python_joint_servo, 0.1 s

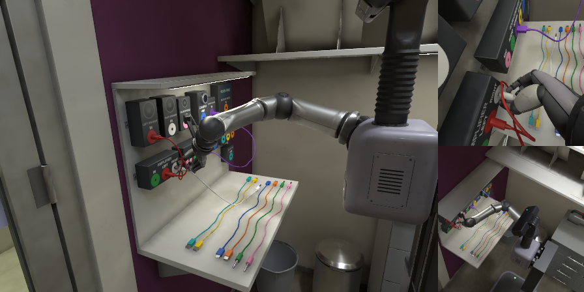R joints 106 16 78 87 68 86 16, 605 20 220, 76 32 -56, -9 -82 -57, 10, tips 13 23 104, 13 55 105, 6 36 61, -8 34 55. Torso joints 802. Base. Camera 143 675 534, 42 -86 -30, -90 -43 -4
arm.servo_j([1.844, 0.283, 1.360, 1.521, 1.187, 1.497, 0.287])
arm.gripper.move(0.010)
arm.move_thumb(0.013, 0.023, 0.104)
arm.move_index(0.013, 0.055, 0.105)
arm.move_middle(0.006, 0.036, 0.061)
arm.move_ring(-0.008, 0.034, 0.055)
torso.move(0.802)
base.move(0.000, 0.000, 0.000)

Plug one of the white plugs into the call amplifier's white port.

arm.servo_j([1.845, 0.282, 1.360, 1.524, 1.187, 1.499, 0.290])
arm.move_thumb(0.012, 0.023, 0.104)
arm.move_ring(-0.008, 0.034, 0.057)
